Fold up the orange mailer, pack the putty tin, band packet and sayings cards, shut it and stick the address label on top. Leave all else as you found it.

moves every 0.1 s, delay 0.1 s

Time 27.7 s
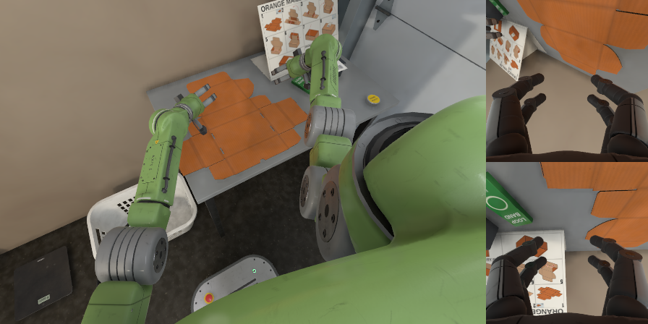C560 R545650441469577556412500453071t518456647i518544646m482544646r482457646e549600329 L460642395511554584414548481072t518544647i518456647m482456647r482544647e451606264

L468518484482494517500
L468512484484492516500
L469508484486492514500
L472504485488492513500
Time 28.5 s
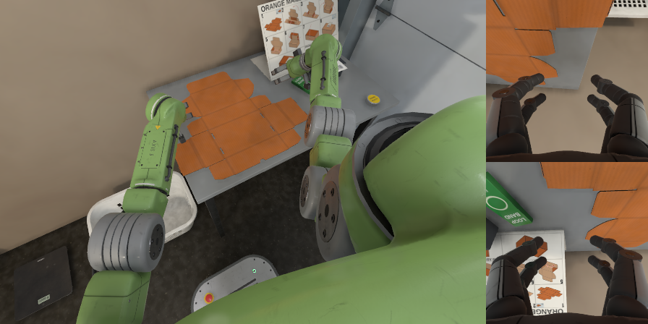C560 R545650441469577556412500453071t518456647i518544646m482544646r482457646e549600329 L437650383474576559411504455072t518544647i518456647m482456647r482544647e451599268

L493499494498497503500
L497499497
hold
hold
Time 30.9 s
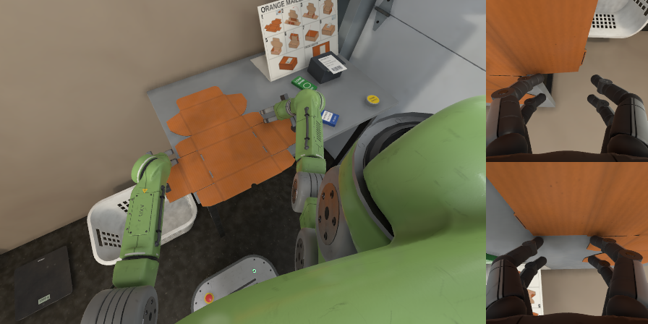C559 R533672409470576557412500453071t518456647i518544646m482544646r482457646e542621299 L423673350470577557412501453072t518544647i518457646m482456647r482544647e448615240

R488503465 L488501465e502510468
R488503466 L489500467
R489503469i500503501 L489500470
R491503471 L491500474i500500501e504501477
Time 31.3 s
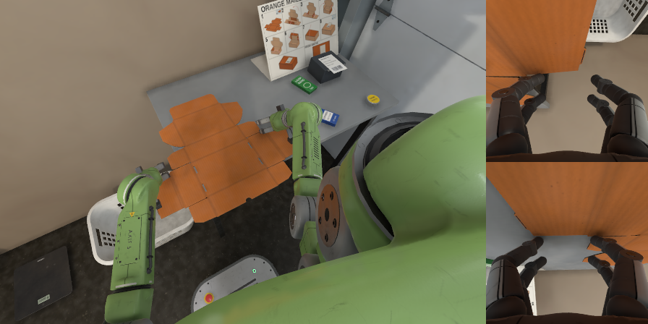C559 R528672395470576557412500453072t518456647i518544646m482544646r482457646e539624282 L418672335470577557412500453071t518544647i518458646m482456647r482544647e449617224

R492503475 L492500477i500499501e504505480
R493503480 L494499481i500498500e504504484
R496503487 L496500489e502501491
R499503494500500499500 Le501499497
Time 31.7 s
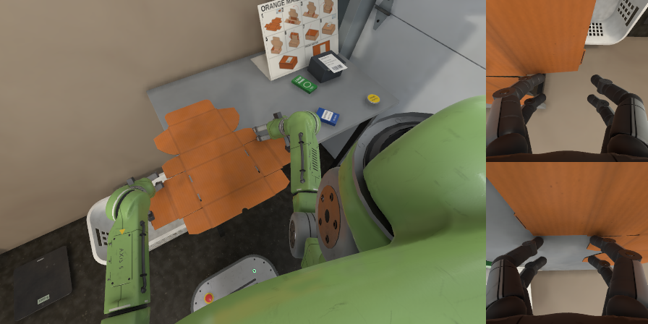C559 R525671388470576557412500453071t518456647i518544647m482544646r482457646e538624276 L415672328470577557412500453072t518544647i518456647m482456647r482544647e451618218

R500503498
hold
Ri500503500
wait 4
R502493505t500494500i500509500m500506500r500494500 L503488508t500495493i500506492m500505492r500495492
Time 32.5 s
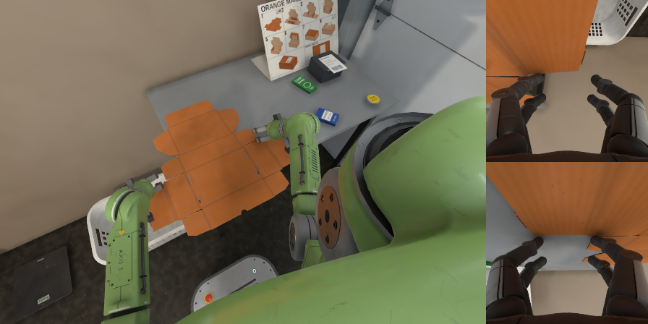C559 R525671387470576557412500453072t518456647i518544646m482544646r482457646e538624275 L415672328470577556412500453073t518544647i518456647m482456647r482544647e451618218

R503483511499500499500t500489500i500517500m500512500r500488500 L508477515500502501500t500491489i500512485m500511485r500489485
R496476510496500498500t500484500i500521499m500516500r500484500 L520474512496509505500t500488485i500511485m500511485r500489485e498500508
R486479501492500495500t500485500i500513500m500515500r500485500 L533480501492517509500t500487494i500508499m500508499r500492499e500502499
R472486488487500493500i500505500 L544487490489525514500t500503503i500499499m500499499r500501499e500504490
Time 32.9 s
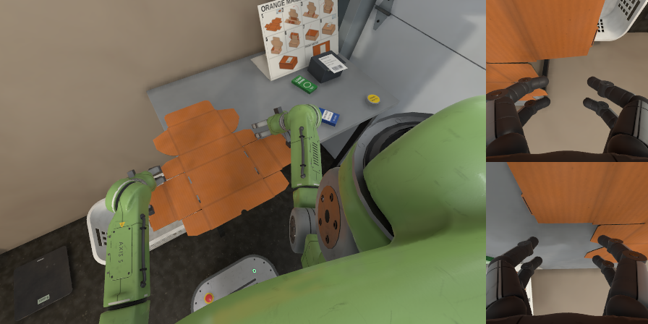C559 R525666390471578555412500453098t518445647i518559647m482554647r482446647e538622279 L419665332470577556410496457051t518535636i518467634m482467634r482533634e450617220

R462492477484500491500 L549493482488530516500t500504502i500500498m500500498r500500498e499504485
R456497471481500490500i500499500e494491507 L551498478487532517500t500503497m500500495r500500495e498502485
R455498471481500489500e484487519 L552498479486532517500t500495494i500500499m500500499r500500499e496504490
R455499472480500489500 L552498479486532518500t500488495i500514495m500514495r500486495
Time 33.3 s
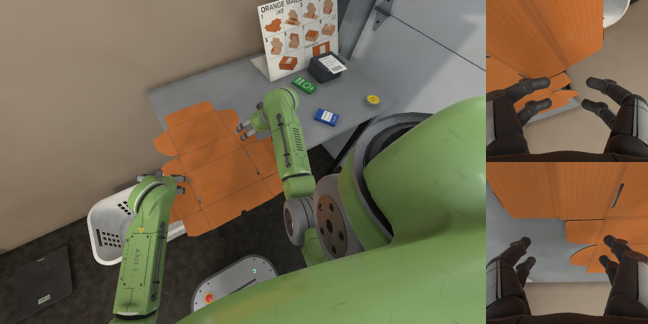C559 R511664382481591538411500454113t518436647i518565647m482563647r482437647e535617283 L438662326475580555404472497050t518534635i518469632m482469632r482531632e450619215

R455499472480500490500e477484526 L553497480486532518500t500499498i500500499m500500499r500500499
R455500471480500490500 L553498479485532517500t500502499
R458500472481500491500 L553498479485532517500e499502510
R473499481487500494500 L552498479486532517500e503505514
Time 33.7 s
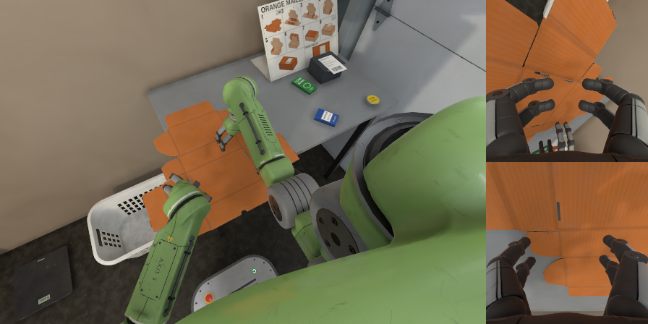C559 R491664369497600508411501454112t518436647i518564647m482563647r482437647e523609295 L462661316477584549428451550043t518530631i518471630m482471630r482529630e448619216

L548498481487530516500
R499499498 L533498487491520510500
L515499494
L503500498498502501500
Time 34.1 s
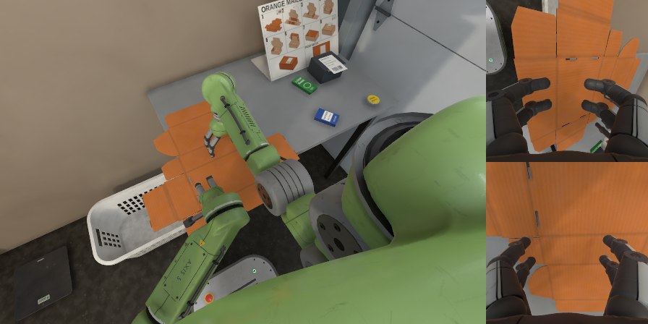C559 R486664365501600500411501454112t518436647i518564647m482563647r482437647e521607297 L478660310476586545459449576046t518531631i518469630m482469630r482531630e449619220

hold
hold
L500500499
hold
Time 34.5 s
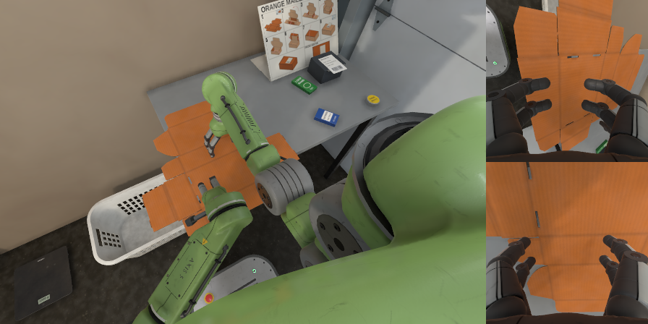C559 R486664366501600500411501454112t518436647i518564647m482563647r482437647e522607297 L478660310476587544460450577046t518531631i518469630m482469630r482531630e450619220

hold
R501500499
L501500498
hold
R500500500
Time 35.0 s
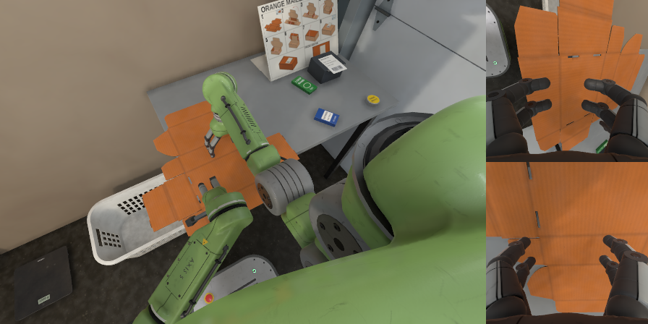C559 R486664366500600500411501454112t518436647i518564647m482563647r482437647e522607297 L479661310476587544460450577046t518531631i518469630m482469630r482531630e450619220

hold
hold
B496501500
L500499499 B485505501
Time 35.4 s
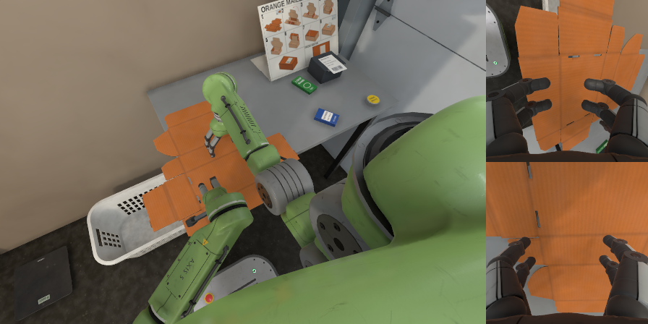C560 R486664366501600500411500454112t518436647i518564647m482563647r482437647e522607297 L479661310476587544460450577046t518531631i518469630m482469630r482531630e450619220

B472509502
B466512503
B472510503
hold
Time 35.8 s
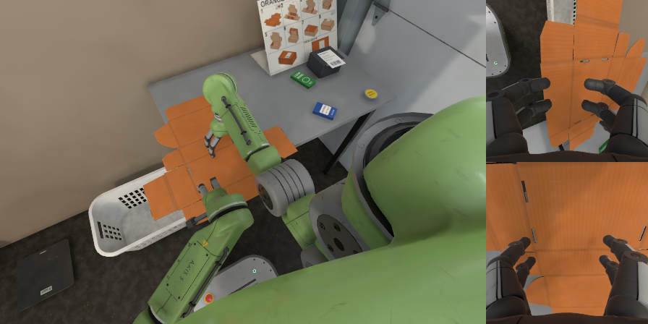C559 R486663366500600501411501454112t518436647i518564647m482563647r482437647e521607298 L479660310476586544460450577046t518531631i518469630m482469630r482531630e449619221

hold
hold
hold
hold
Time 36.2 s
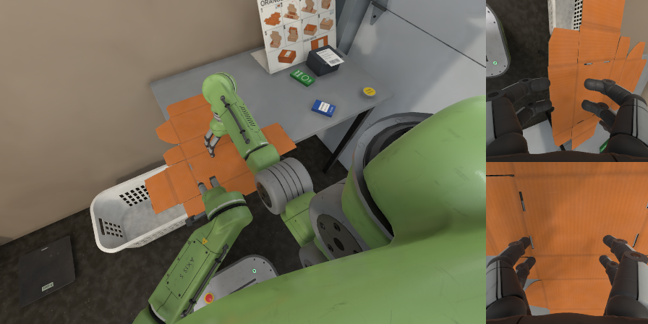C560 R486665365501600499411500454112t518436647i518564647m482563647r482437647e522607296 L479661309476587543460451577046t518531631i518469630m482469630r482531630e450619218

hold
hold
hold
hold
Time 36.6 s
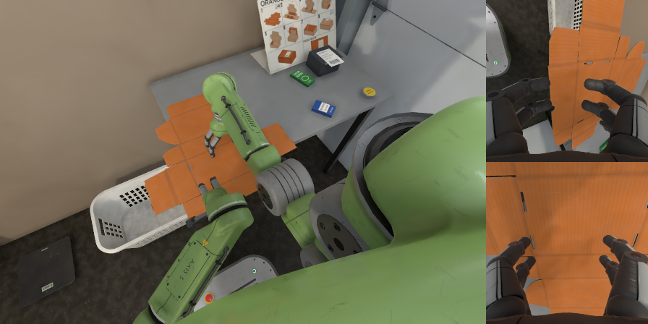C559 R486664366500600501411501454112t518436647i518564647m482563647r482437647e521607299 L479660310476587544460450577046t518531631i518469630m482469630r482531630e449619221

hold
R500502500 L500502500
R500512499 L500513499
R500522498 L500525498
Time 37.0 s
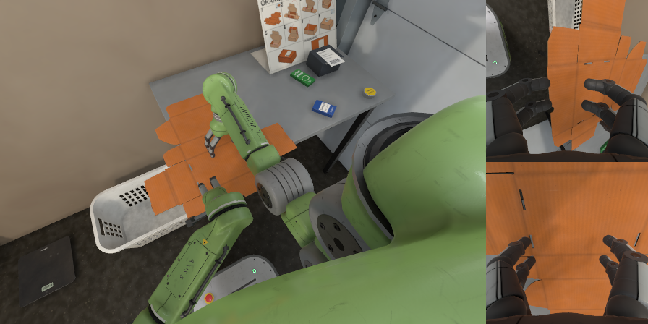C560 R486666366500600500411500454112t518436647i518564647m482563647r482437647e522608297 L479663310476587544460450577046t518531631i518469630m482469630r482531630e450620220

R500524499 L500532499
R500518500 L500532500
R500514500500500501500 L498532502
R501511499 L497528505501501499500
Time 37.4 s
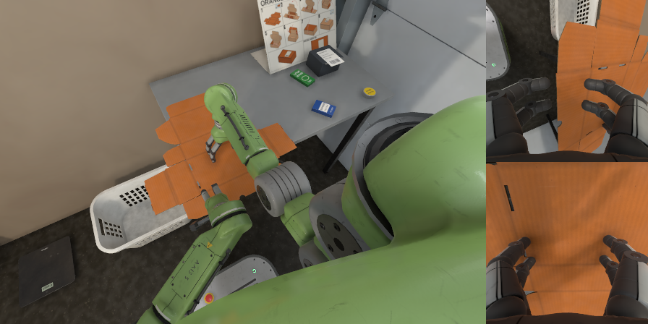C559 R486674366500600500411500454112t518436647i518564647m482563647r482437647e521611298 L478674310476587544460450577046t518531631i518469630m482469630r482531630e449622220

R501511498 L493517511
R501515498 L490505519
L489496522
R501515498 L490491520499500499500
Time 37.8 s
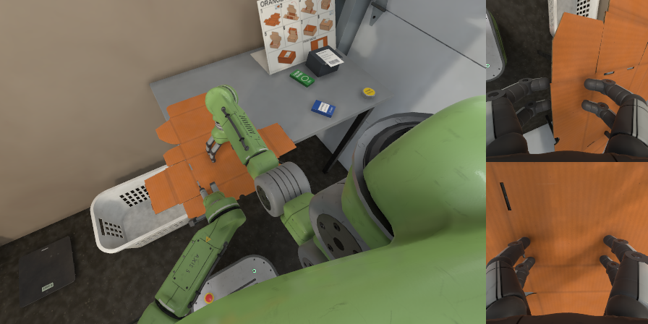C559 R486675368499600501411500454113t519435647i518564646m482564646r482436646e521612300 L474680318477587544460450577046t518531631i518469630m482469630r482531630e451625224

Rt500501499 L493483514497500498500
L495476510496500498500
Ri500499501 L495472512495500497500i500501500
Rt500501500r500500501 L492472518494500497500
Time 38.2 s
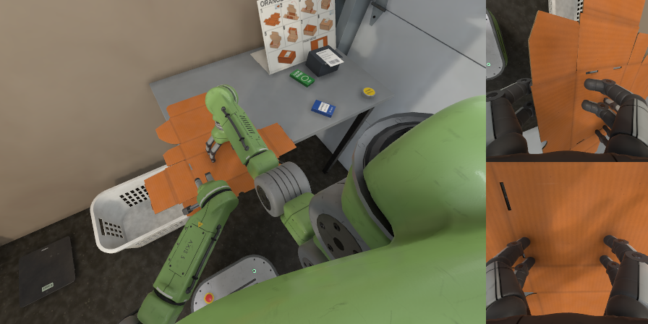C559 R486675368499600501411500454113t519436646i518565646m482564646r482436646e521612299 L472673321479589541459454579049t518531631i518466631m482466631r482531630e452624227

Rt500501501 L489475524494500497500i500504499m500504499
L487480528495500497500i500505498m500505498
L485488530495499497500i500506498m500506498
L485495531494499497500i500506498m500507498
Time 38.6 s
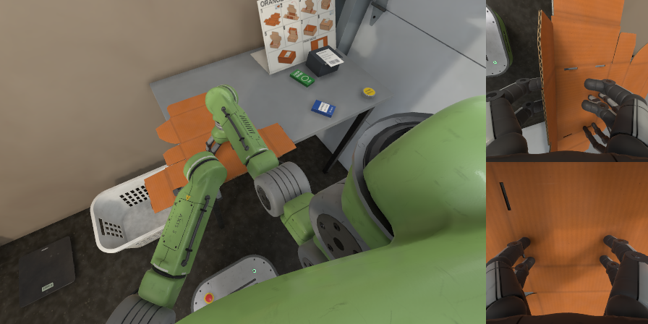C559 R486675368499600501411500455113t519436646i518564646m482564647r482436646e521612299 L467665331484593533457463583049t518531631i518466631m482466631r482531630e455619239

L486502529493500497500i500506499
Ri500498502 L488506526493500496500i500506499m500507499
L489509521493500496500i500506499
Rt500501501 L491510517494500497500
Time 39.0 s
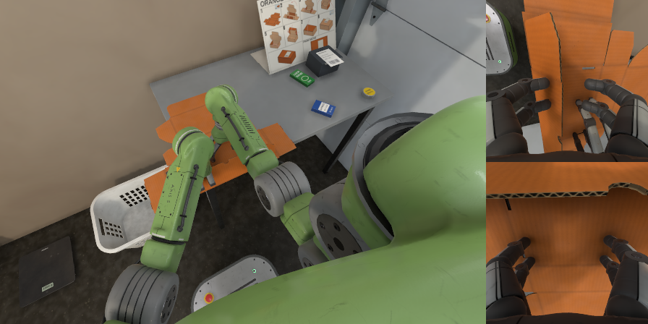C559 R486675368499600501411500455112t519436646i518565646m482564647r482436646e521612299 L463666340488596524456473586046t518531631i518469630m482469630r482531630e456616249

L494508511
L497504506499499499500
hold
Ri500498501 Li500503500
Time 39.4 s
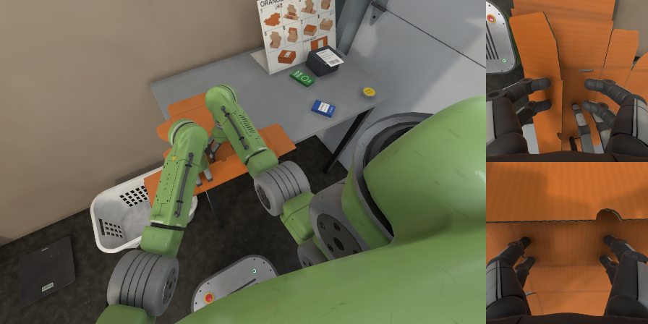C559 R485675368499600501411500455112t519436647i518564647m482564647r482436647e521612300 L462668343490598520455478587045t518531631i518470630m482469630r482531630e455615255

Rt499501500
hold
Li500502501
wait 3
Rr500501501 Lm500505500
Li500502501
Rt499502501
L500502501501500501500
Ri500497500 L503495495505500503500
L508486487508500505500i500501501m500504500
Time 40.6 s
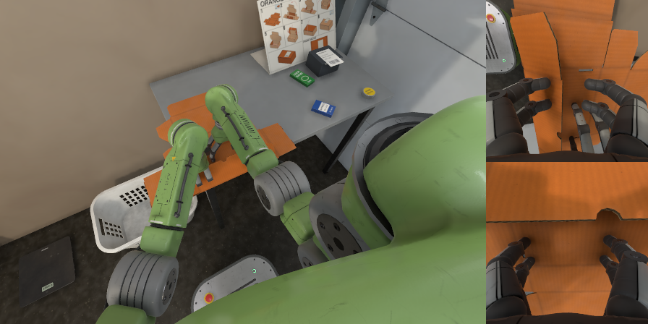C559 R486675368499600501411500455112t518436647i518564647m482564647r482436647e521612300 L462667342490597521455477586045t518531631i518470631m482470631r482531630e455615255

L511479481508500505500
Ri500497501 L512474479505499503500i500499500
Rt500502500 L510468483i500498499m500501500
L507465488
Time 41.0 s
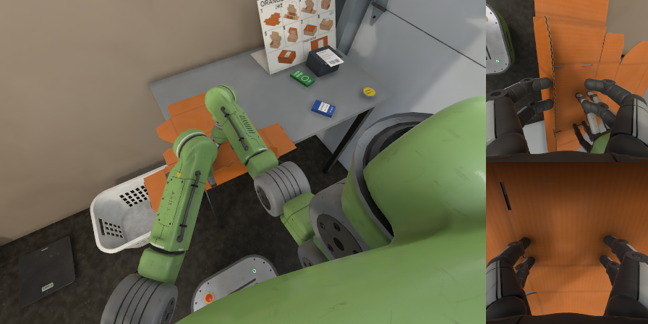C559 R486675368500600501411500455113t518436647i518564646m482564646r482436647e521612299 L466656334485594531457466583045t518531631i518470631m482472631r482531630e456615243

Re501504498 L504476494500500500500m500498500e501497500
Re501503498 L502490498m500497500e501504502
Ri500496502r500502500
hold
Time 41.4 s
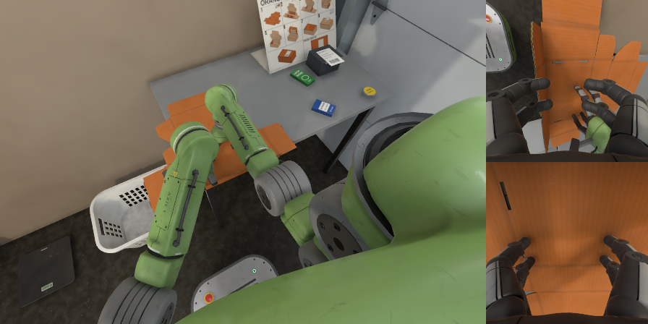C559 R486674368499600501411500455113t518436646i518565646m482564646r482436647e521610299 L467648332485594531457466583046t518531631i518469630m482470631r482531630e456613243

hold
hold
hold
Ri500495502 L499501502
hold
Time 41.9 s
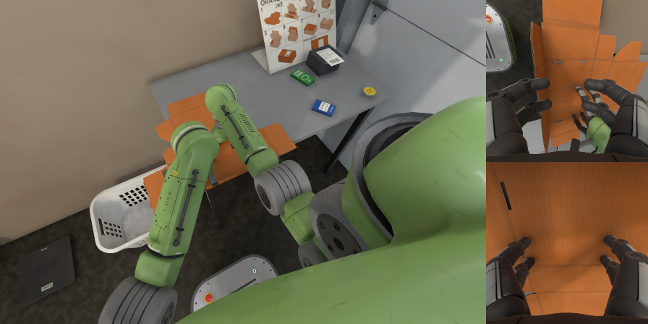C559 R486674368499600501411500455113t518436646i518565646m482564646r482436646e521610299 L467649332485594531457466583046t518531631i518469630m482469631r482531630e456613243

L499501502
hold
hold
R503506495501499500500t500501501i500494502 L490499505497488492500
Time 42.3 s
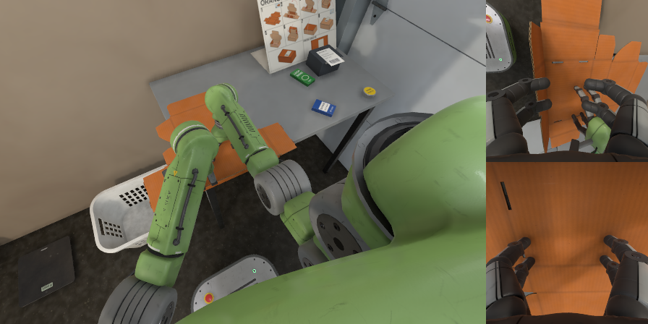C559 R486674368499600501411500455113t518436646i518565646m482564646r482436646e521610299 L467649332485594531457466583046t518531631i518469630m482469631r482531630e456614243

R505498493503500501500r500502501 L480497508495477484500
R507491492506500503500e506502489 L475496509494471480500e489489519
R508486491509501504500r500499500e515508473 L475495507494471479500e487490518
R510487487513500506500t500499500i500501500 L475494506494471479500e485488516
